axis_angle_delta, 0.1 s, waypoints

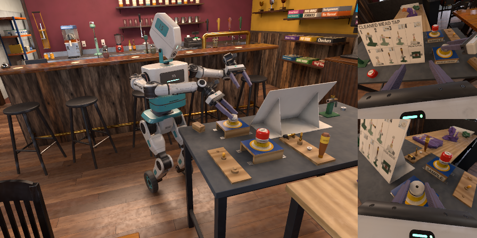R 681 66 111, 77 27 -57, 33 -94 0, 50. L 545 302 211, 79 -21 -58, -26 -97 0, 80. Base. Camera 1492 -801 618, -78 48 -41, 55 84 -6

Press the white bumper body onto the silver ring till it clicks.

right position: 0.1 0.0 -0.1; rotation: -0.47 0.54 0.70 0.4; gripper: 4.0
left position: 0.0 0.0 0.0; rotation: 0.28 -0.73 -0.63 0.2
base: 0.0 0.0 0.0
